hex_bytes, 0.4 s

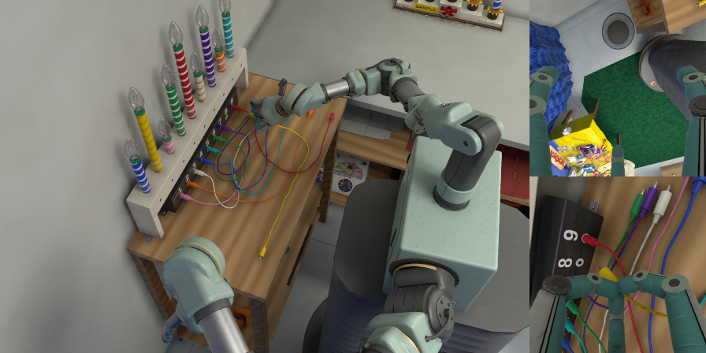R -56 1253 1111, -53 75 39, 60 66 -45, 2, tips 0 -8 130, 9 3 133, -9 3 132. L -122 940 333, 0 100 0, 27 0 96, 142, tips 0 82 147, 71 -41 147, -71 -41 147. Base. Camera 1303, -2 82 58, 100 3 0

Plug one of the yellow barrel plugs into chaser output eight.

77F74798A84C6D56BCFFF80080D7F77F47F4804800800800800800800800800800000800800800800800800800800800800800800
